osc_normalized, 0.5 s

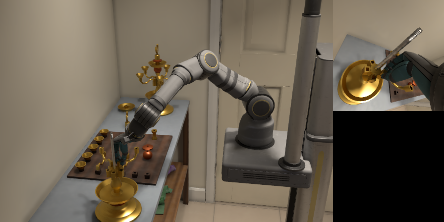R 506 309 187, 6 11 -99, 84 -55 -1, 6, tips 12 31 105, 17 49 106, 3 48 105. Base. Camera 146 1336 857, 17 -89 -42, -98 -18 -2

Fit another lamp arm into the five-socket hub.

[0.039, -0.016, 0.001, -0.001, -0.002, 0.430, 1.00, 0.000, 0.000, 0.000, 0.000, 0.000, 0.000, 0.000, 0.000, 0.000, 0.000, 0.000, 0.000]
